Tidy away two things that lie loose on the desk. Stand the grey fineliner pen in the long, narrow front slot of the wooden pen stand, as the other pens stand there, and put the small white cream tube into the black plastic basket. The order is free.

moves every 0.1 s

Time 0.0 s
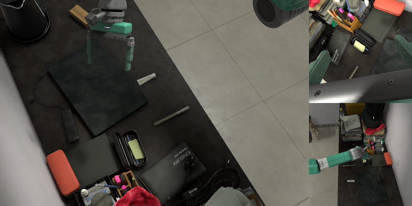C566 R467736385490571430406517530110e534683486

hold
B496500495
B487500484
B473500468
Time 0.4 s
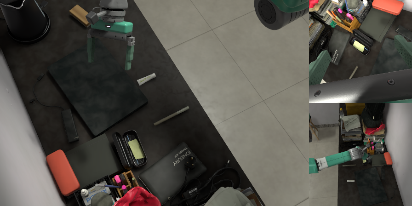C566 R467736386489571430407516532110e536683485

B460500453
B451498441
B446495433
B444493429
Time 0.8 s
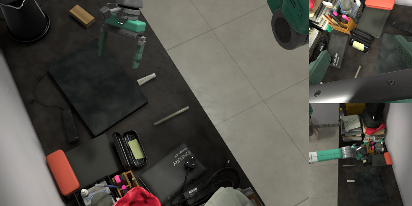C566 R474736390475571434415517549110e558683476

B444490430
B450488435
B458487443
B468489455
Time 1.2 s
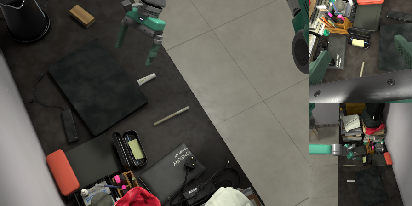C566 R485736394463571439425517564110e584683463

B479492470
B491496486
hold
hold
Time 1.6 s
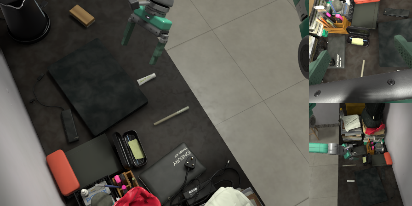C566 R487736396461571441428517567110e592683459

hold
hold
hold
R501506503500501500500
R503513506501502501500
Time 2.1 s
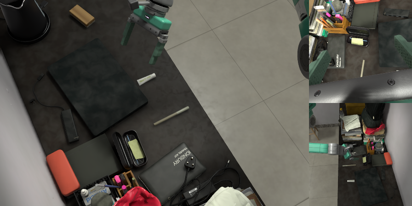C566 R487737396461571441428516567110e591683459

R506525511501504502500
R508536516501506502500
R510547521502507502500e515513506
R511553525503508503494e515512505
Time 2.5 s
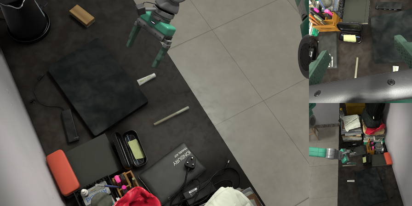C566 R490748401456570444432514572110e596688461

R512556526503509503500
R513557527503510503480
R513556526503509503500
R513556527503509503479
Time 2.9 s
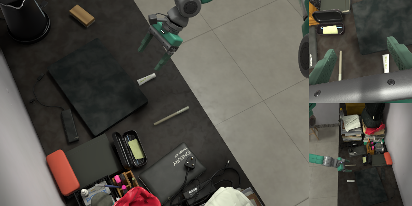C566 R495774413445570455442507581087e602695463

R513556527503509503500e505517502
R512555526503509503483e500514501
R511550524503509503500
R509543520502507502494
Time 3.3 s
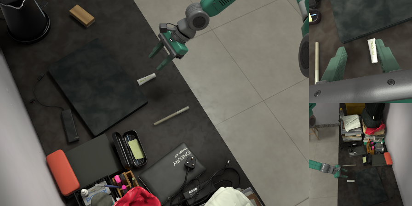C566 R500794422438569463451503587050e603703464

R507530515502505502500
R505519510501503501500
R502509506501502500500
hold
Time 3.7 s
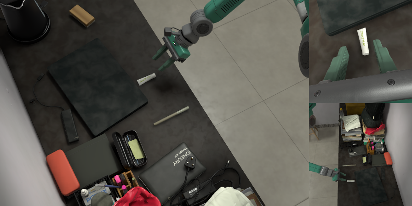C566 R502805428434568469457500590044e603707463

hold
hold
hold
R498504499
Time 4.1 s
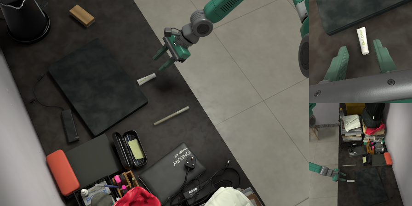C566 R502805428434568469457500590044e602706463

R495510498500500500497
R492518496
R489525496500499500497
R489529496
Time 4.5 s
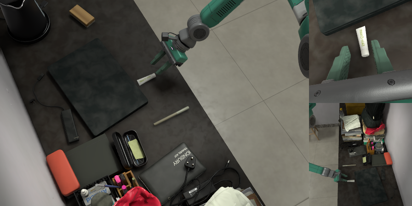C566 R499812426434568468457500590038e599713463

R492529497500499500497
R494523498
R497518500500500500497
R499511501
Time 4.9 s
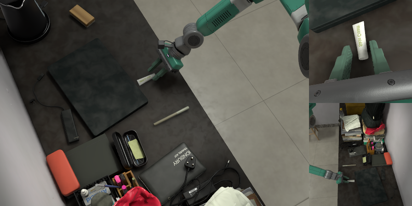C566 R497821425435568468456500590032e600727460

R500507500
hold
hold
hold
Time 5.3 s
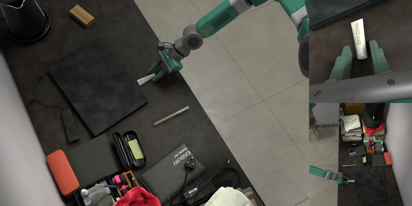C566 R497824425434568468456500590032e601729460

R500500501500500500497
hold
R500500500500500500497
hold
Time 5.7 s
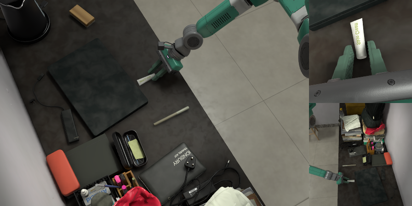C566 R497824425434568468456500590025e601729460

R500500499500500500497
R500500500
R500500500500500500497
hold
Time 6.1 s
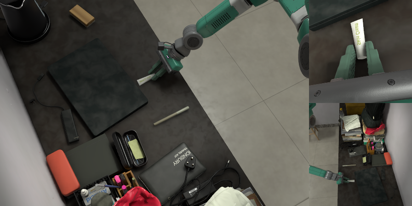C566 R497824425434568468456500590019e601729460

R500500500500500500497
hold
R500500500500500500497
hold
R500500500500500500497
hold
R500500500500500500497
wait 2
R500495500
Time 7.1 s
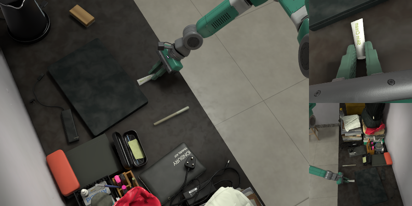C566 R497824425434568468456500590016e601729460

R499489500
R495480498
R490473494500499500500
R481468488
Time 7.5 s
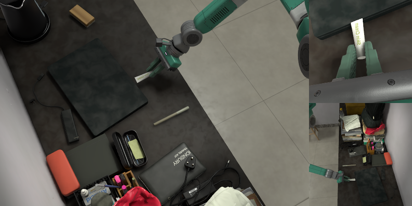C566 R494815424435568467456500590016e596719461

R473467482500498499500
R463468477501497499500
R460470474501497498500
R457471473501497498500
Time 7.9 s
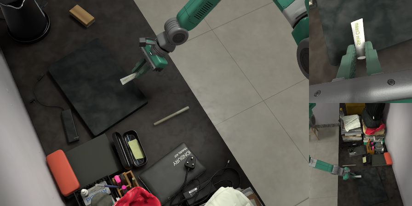C566 R479802414437570466452500588016e577702457

R456472473501497499500e462479479
R457475473501497499500e464485478
R456476472501497499500e465491477
R455479472501497499500e466497476
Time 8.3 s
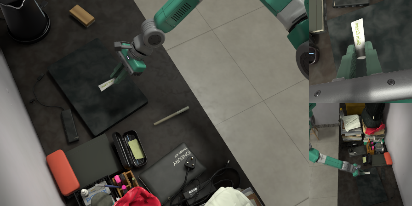C566 R461792403440572464448500586016e562696448

R454482472501497499500e467503475
R453484471501497499500
R454485471501497498500
R458486474501497499500
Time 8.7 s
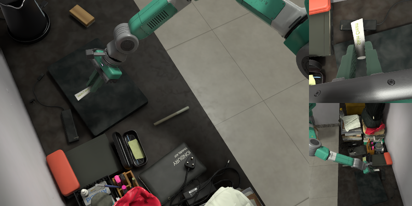C566 R444786393443573462445500583016e549699437

R465489478501498499500
R475492485
R483494490
R492497496
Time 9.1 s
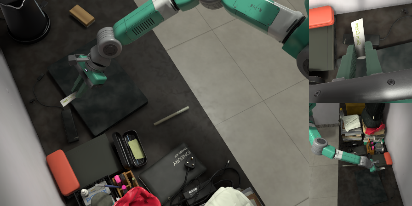C566 R433782385445574462443500582016e541703429

hold
R500500500500499500500
hold
hold
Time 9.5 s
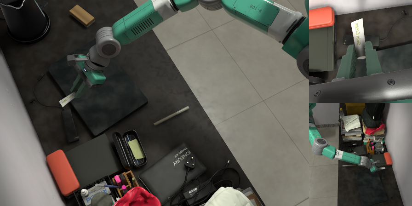C566 R432782385445574461443500582016e541704429

hold
B497499500
B488494500
B475488500
B462483500
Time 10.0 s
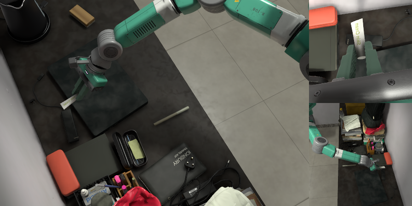C566 R435782381445574461443500582016e544704424

B453478500
B447475500
B445475499
B446475499
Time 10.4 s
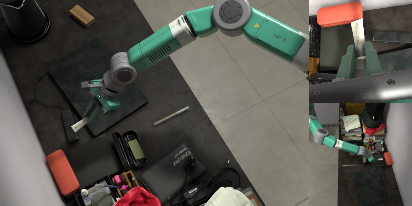C566 R446782359445574461443500582016e555704403

B452478500
B460482500
B472487500
B485493500
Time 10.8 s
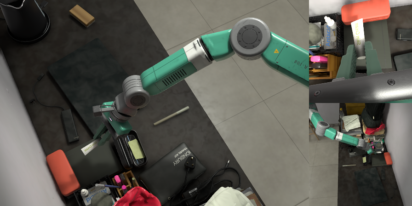C566 R455782342445574461443500582016e564703385

hold
hold
hold
hold
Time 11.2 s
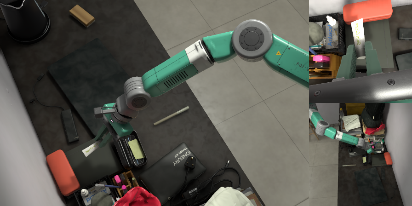C566 R456782342445574462443500582016e564704385

hold
hold
R501503495499500499500
R501506489497501497500
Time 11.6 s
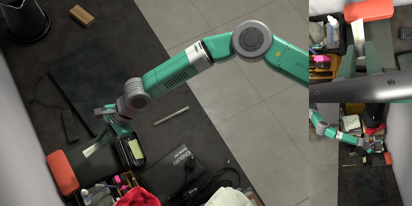C566 R456783340446574461443502582016e564704384

R502511480494502494500
R502516472491502491500
R503522465489502489500
R504524461487503487500
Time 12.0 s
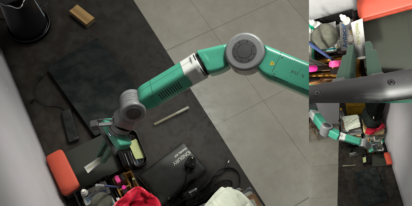C566 R457790328455575453447520582016e561711379

R506525462486504487500
R506523467487503487500
R505521475489503489500e493524479
R504519480490502490500e495521479
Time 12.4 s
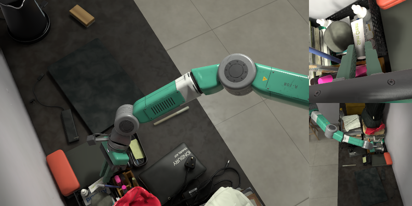C566 R459799316465573441456543579016e558723370

R502517485493502493500
R500514489496501496500
R498511492
R498510494
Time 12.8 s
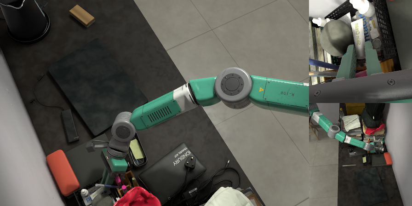C566 R459805311469571438459549577016e556729363

R498506497
R499504498
R499502500
hold
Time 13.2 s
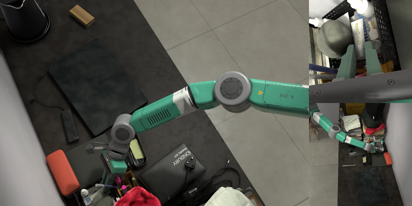C566 R459807311468572438459549577016e556731361

hold
hold
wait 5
R500499501500500500507
hold
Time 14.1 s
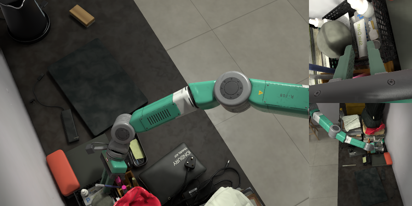C566 R459806311468572438459549577023e556731361

R500500500
hold
R500499500
R500495503
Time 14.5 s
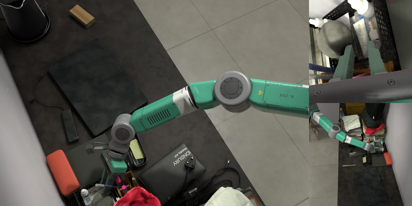C566 R459806311468572438459549577023e556730361

R500489506
R501484509501500501500
R502480513504499502500
R503477520507498504500
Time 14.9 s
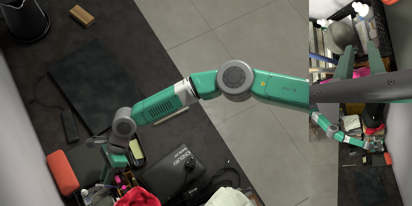C566 R459799315467573440458545579023e557726367

R503477525510498507503e505467526
R504479529513497509500
R504481531515497509500
R504482531516496510500
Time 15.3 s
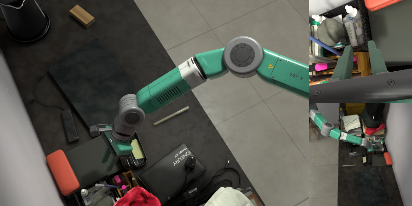C566 R461791327460579453450524583026e560711377

R504483530515497510503
R504485526514497509500
R503488521511498507500
R501492514507498504500
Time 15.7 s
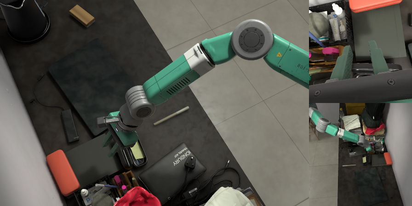C566 R462785337452581466446503584029e563698382

R501495508504499502500
hold
hold
hold
hold
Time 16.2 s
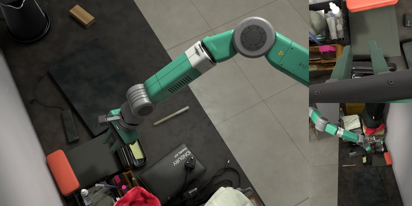C566 R462784338451581467445500583029e563695382

R504502503
R509503507500501501500e505494506
R518506515499501502500e512489513
R526508521499501502503e517491520
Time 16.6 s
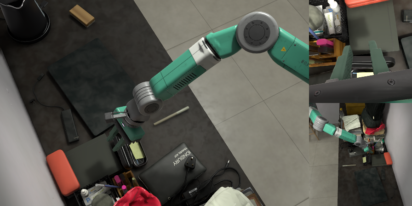C566 R467786342449580467446500584030e565693384

R535511528498502502500e524493527
R540512531498502503500e528493529
R543514534498502503500e532494530
R543514534498502503500e534499530
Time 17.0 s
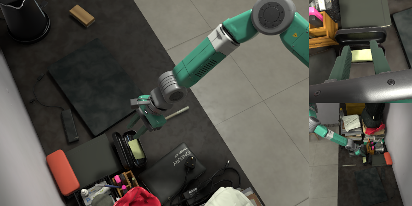C566 R481790353445577467448500585032e576690395

R543513534497502504500e537502530
R544514534497502504503e541509531
R544514535498502503500e548517533
R543514534498502503500e556524533
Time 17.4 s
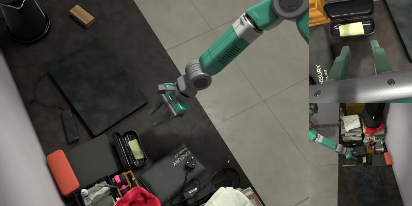C566 R499796368440573467451500587035e593692408

R543513534498502503500e562529530
R542513533498502503500e568535526
R537512529498501503500e564539518
R531510524498501503500
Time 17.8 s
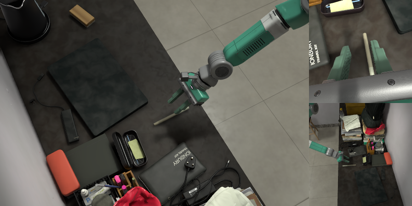C566 R517801382436569466453500588035e618705418

R522507518
R514505511499501501500
R505501505
hold
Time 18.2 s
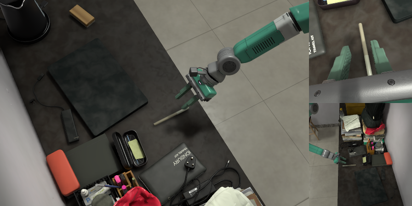C566 R523803386434568466454500589035e631713419

hold
R500500500
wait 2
R499504499
R497509499500500500496
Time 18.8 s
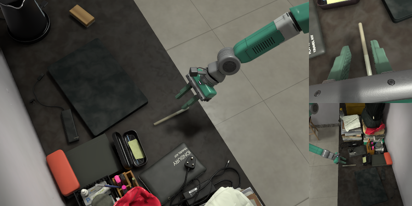C566 R523803386435568466454500589035e631713419

R495516497
R493522496500499500495
R491528495500499500495
R491530496500500501495
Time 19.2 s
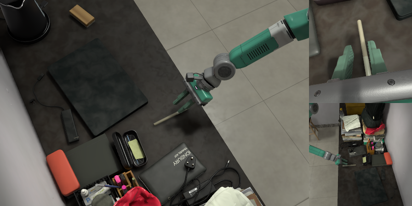C566 R520812385435567465453500588026e628722417

R493529497500500501497
R495525498500500500497
R497519499
R498513500
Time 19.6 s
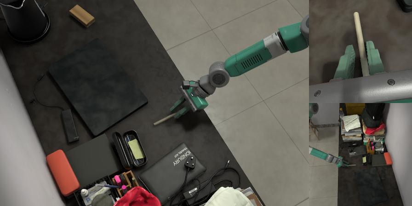C566 R517822384435567465453500588021e627734414

R500508500
R500505500
hold
hold
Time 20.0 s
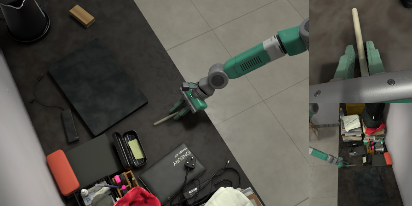C566 R517824384434567465453500588021e627736413

R500500500500500500495
hold
R500500500500500500495
hold
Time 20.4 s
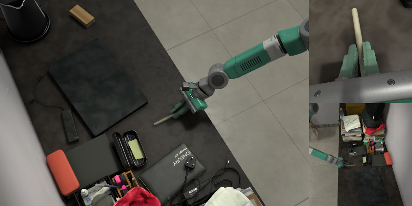C566 R517824384434567465453500588011e627736413

R500500500500500500497
hold
R500500500500500500497
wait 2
R500496500501499500500
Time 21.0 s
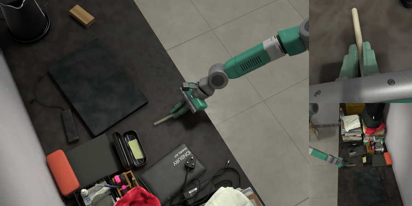C566 R517824384434567465453500588010e627736413

R500490499502498501500
R499482498504495503500
R498476495507491505500
R496474491512485508500e500484505
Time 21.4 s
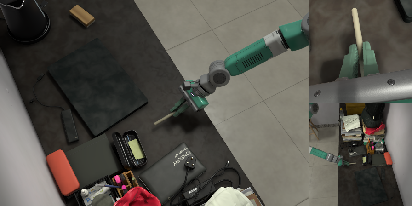C566 R517818383434567465447493585010e627731415

R493474488516480511500e499487504
R492477484518477513500e500497501
R491479481520474514500
R491481480521473515500
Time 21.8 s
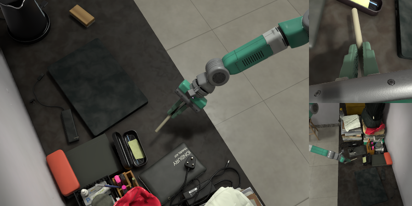C566 R514807376435565460426459554010e626728416

R490482480521473515500
R491482480522473515500
R491482480522472515500e490498499
R490483480521472515500e489497499
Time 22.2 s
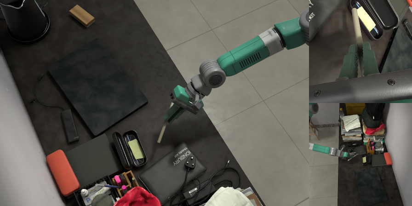C566 R510800368438564455426433507010e624729415

R490484480521473516500
R490486478521473516500
R490487478522473515500
R490487478522473515500e479491498
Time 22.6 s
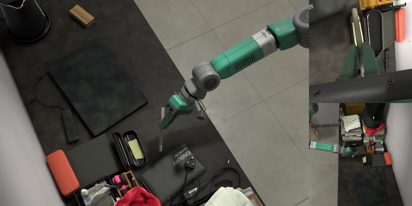C566 R506795360441565452444424466010e618728414

R489487478522473515500e478489498
R490489478521473515500e478489497
R490489478521473515500
R489489479522473515500
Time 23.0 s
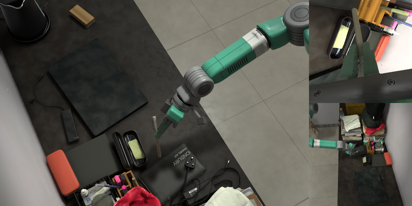C566 R501789350446569451487436425010e609723413

R489491479522473515500
R489492478522473515500e475486493
R490493479521473515500e474484492
R489495479522473515500
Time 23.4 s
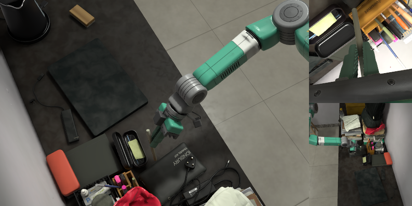C566 R497786341450572453530464412010e599718411

R489496480521474515500
R491496481519476513500
R492496484517480511500
R494497489512486508500e486488493
